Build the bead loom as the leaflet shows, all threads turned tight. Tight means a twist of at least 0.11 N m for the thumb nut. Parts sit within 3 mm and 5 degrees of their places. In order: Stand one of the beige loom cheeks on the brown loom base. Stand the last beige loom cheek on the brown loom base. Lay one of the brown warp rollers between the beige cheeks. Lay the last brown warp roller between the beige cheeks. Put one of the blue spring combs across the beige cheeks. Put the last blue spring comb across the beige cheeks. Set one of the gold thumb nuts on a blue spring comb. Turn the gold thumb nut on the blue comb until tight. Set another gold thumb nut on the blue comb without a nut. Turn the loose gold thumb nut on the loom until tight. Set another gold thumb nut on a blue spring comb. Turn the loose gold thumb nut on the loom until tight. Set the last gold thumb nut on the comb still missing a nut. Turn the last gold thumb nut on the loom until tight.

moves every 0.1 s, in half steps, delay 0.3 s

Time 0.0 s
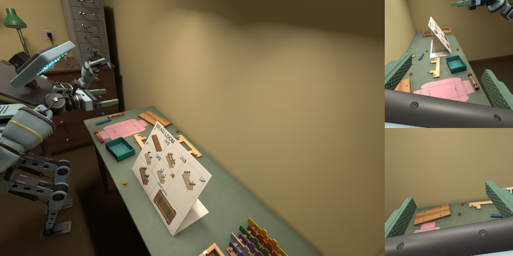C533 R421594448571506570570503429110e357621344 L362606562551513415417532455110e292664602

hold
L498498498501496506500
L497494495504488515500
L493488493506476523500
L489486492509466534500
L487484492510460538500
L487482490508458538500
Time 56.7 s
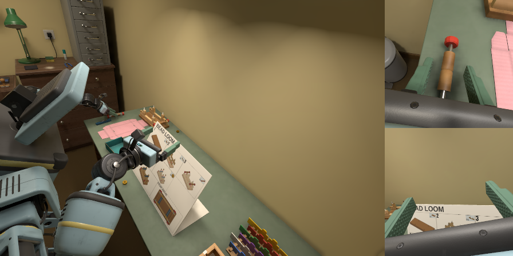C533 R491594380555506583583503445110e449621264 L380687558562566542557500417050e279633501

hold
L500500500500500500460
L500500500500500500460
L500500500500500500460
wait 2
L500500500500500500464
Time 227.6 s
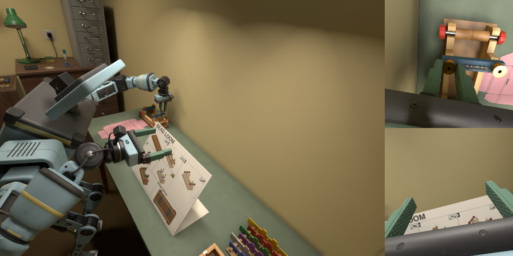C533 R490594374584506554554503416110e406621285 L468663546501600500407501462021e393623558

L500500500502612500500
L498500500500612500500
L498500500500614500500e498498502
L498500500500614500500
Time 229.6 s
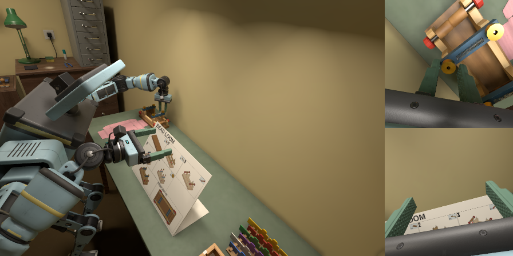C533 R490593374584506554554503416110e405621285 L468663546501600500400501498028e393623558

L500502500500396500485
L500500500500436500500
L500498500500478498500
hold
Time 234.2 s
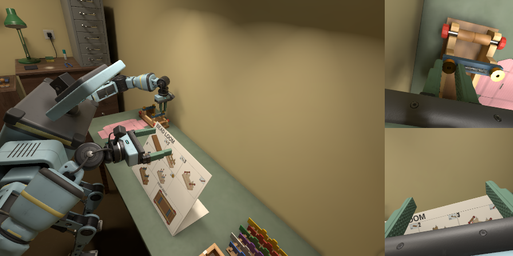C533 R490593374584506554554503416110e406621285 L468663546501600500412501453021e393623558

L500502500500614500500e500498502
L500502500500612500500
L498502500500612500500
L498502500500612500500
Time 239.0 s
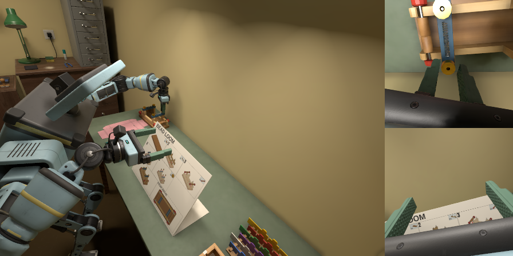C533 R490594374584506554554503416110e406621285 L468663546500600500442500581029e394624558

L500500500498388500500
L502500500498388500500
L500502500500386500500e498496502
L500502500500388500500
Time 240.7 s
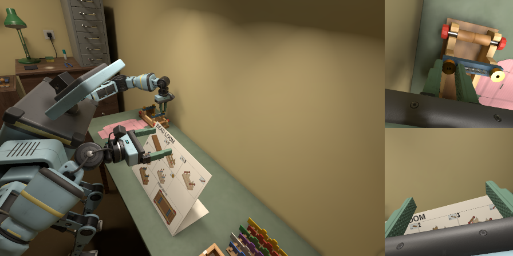C533 R490594374584506554554503416110e405621285 L468663546500600500412500453021e393623558

L500500500500614500500e498498502
L500500500500614500500
L500500500500612500500
L500500500500612500500
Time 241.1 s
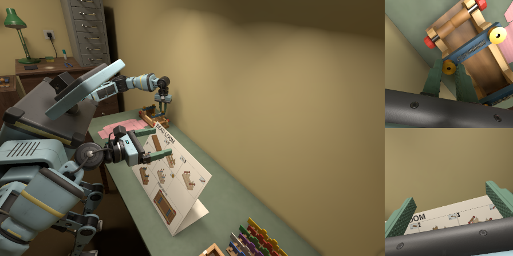C533 R490594374584507555554503416110e406621285 L468663546500600500407500536021e394623558

L500500500500612500500
L500500500500604500510e496494502
L498500500500566500507
hold
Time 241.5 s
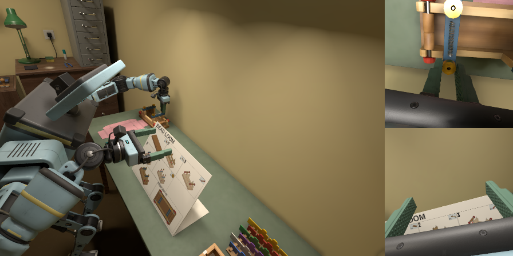C533 R490594374584506554554503416110e405621285 L468663546500600500456500590021e394624558

L500500500
L500500500500492500500
L500500500500452500500
L500500500500410500500
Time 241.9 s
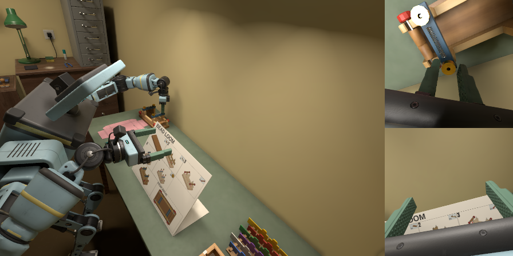C533 R490594374584506554554503416110e406621285 L468663546500600500494500600028e393623558

L500498500500392500500
L500498500500388500500
L500498500500388500500
L500500500500388498500e498496502
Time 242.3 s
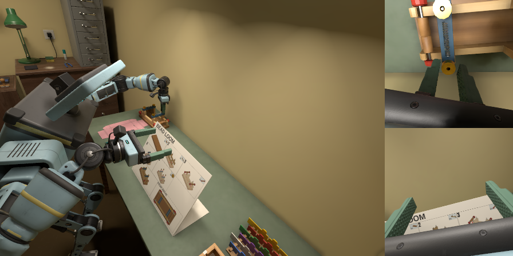C533 R490594374584506554554503416110e406621285 L468663546500600500442500581028e393623558

L502500500500386498500
L500500500498388500500
L500502500498388500500
Re500500500 L500502502500388500500e498494500
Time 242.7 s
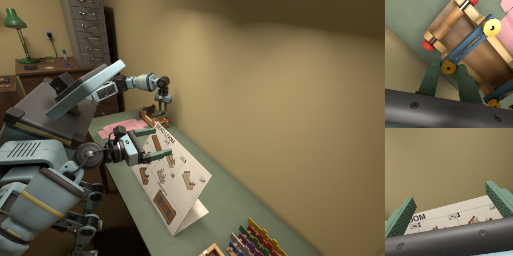C533 R490593374584506554554503416110e405621285 L468663546501600501400501509028e393623558

L500500500500388500500
L500500500500394500485
L500502500500434500500
hold
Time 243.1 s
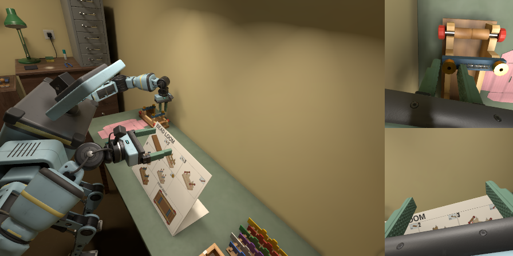C533 R490594374584506554554503416110e406621285 L468663546501600500428501431028e393622558

hold
L500500500500508500500
L500500500500546500500
L500500500500590500490
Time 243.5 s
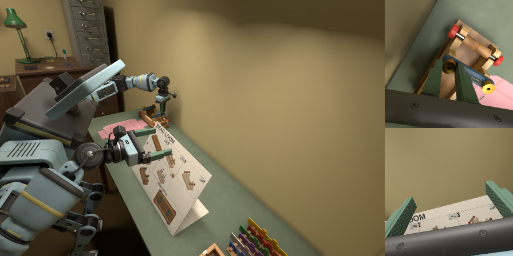C533 R490594374584506554554503416110e405621285 L468663546501600500451501413021e393623558

L500500500500610500500e500500502
L500500500500612500500
L500500500500612500500
L500500500500612500500
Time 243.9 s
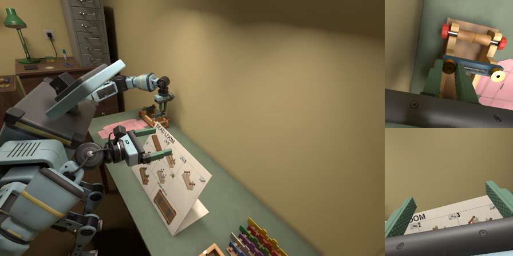C533 R490594374584506554554503416110e406621285 L468663546501600500412501453021e393623558

L500500500500612500500e500496502
L500500500500612500500
L498500500500612500500
L498500500502612500500
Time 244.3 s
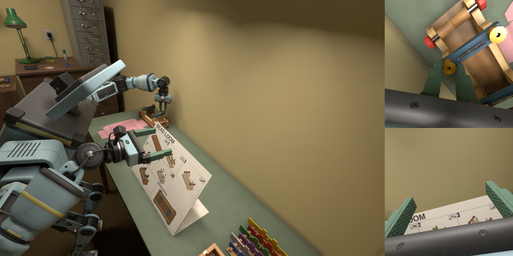C533 R490594374584506554554503416110e406621285 L468663546501600500407501536021e393623558

L498500500502612500500
L498500500500606500510
L498500500500566500508
L500500500500514500500e500494500
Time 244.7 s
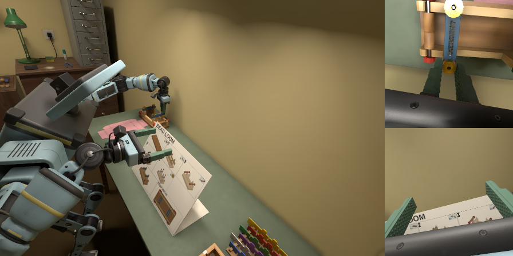C533 R490594374584506554554503416110e406621285 L468663546501600500465500594021e393624558

L500500500500456500500
L500500500500410500500
L500500500500390502500
L500498500500388500500
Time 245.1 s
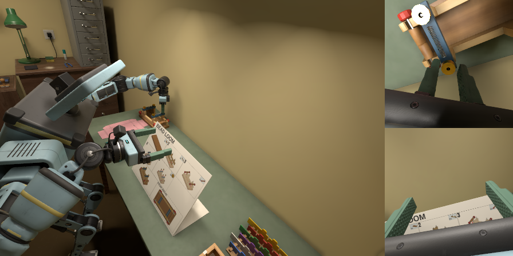C533 R490593374584506554554503416110e406621285 L468663546501600500487500599029e393624558

L500498500500388500500e500494500
L500500500498388500500
L502500500498388500500
L500500500500388500500
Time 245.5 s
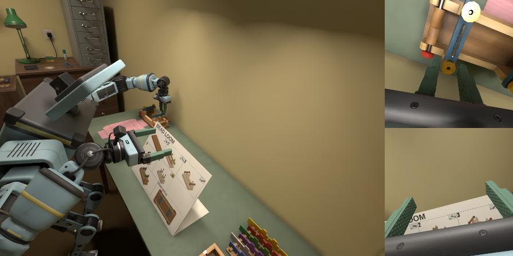C533 R490593374584506554554503416110e406621285 L468663546500600501413500549029e393623558

L500500500500388500500e498494502
L500500500500388500500
L500500500500388500500
L500502500500396500485
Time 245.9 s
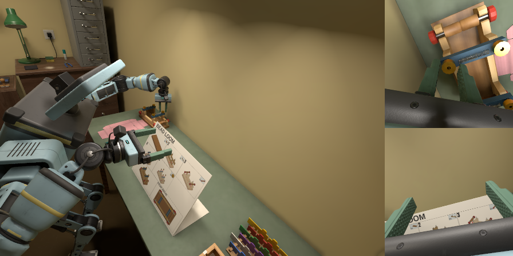C533 R490594374584506554554503416110e405621285 L468663546500600500406500467029e393623558

L500502500500434500500
hold
hold
hold
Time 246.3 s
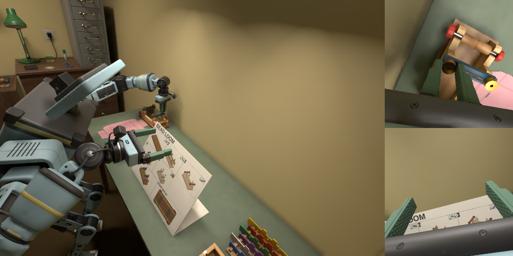C533 R490594374584506554554503416110e405621285 L468663546500600500450500414021e393623558

L500500500500500500490
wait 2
L500500500500548500500e498496502
L500500500500594500500
L500500500500610500500
L500500500500612500500
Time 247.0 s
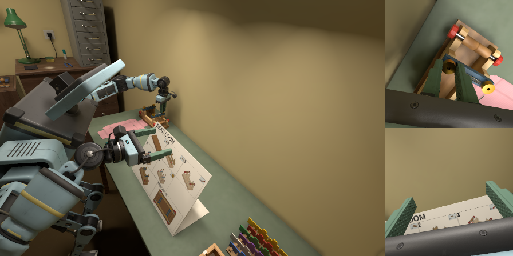C533 R490594374584506554554503416110e405621285 L468663546500600500451500413021e393623558

L500500500500614500500
L500500500500612500500e498498502
L500500500500612500500
L500500500500612500500
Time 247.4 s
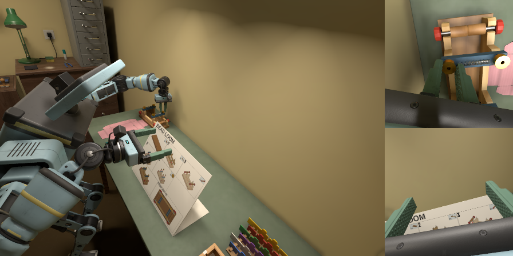C533 R490594374584506554554503416110e405621285 L468664546500600500404500473021e394623558

L500500500500612500500
L500500500500612500500
L498500500500612498500e496494504
L498500500500606498510
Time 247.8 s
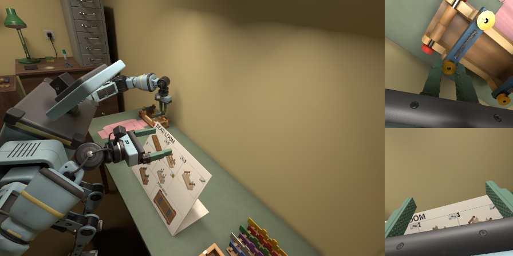C533 R490594374584506554554503416110e406621285 L468664546500600500422500563021e394624558

L498500500500566500507
hold
hold
L502500500500492500500
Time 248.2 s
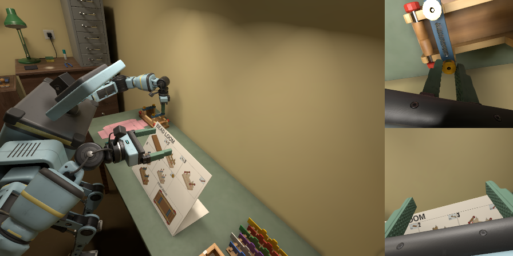C533 R490594374584506554554503416110e406621285 L468664546501600500490500599030e393623558

L500500500500454500500
L500500500500410500500
L500498500500392500500
L500498500500388500500
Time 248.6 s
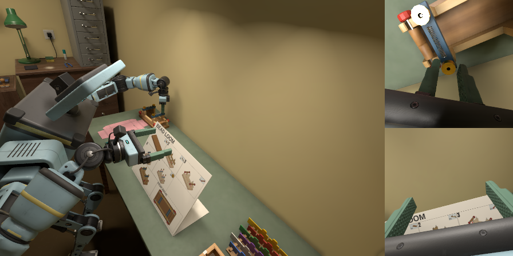C533 R490594374584506554554503416110e406621285 L468664546501600500487500599028e393624558

L500498500498388500500e500494502
L500500500498388500500
L500500502500386500500
L500500500500386500500
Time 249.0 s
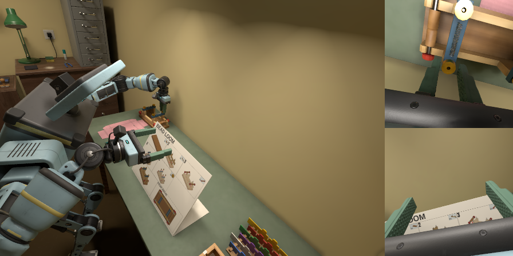C533 R490594374584506554554503416110e406621285 L468663546501600501426500567028e393624558

L500500500500388500500
L500502500500388500500e500494502
L500502500500388500500
L500500500500396500485
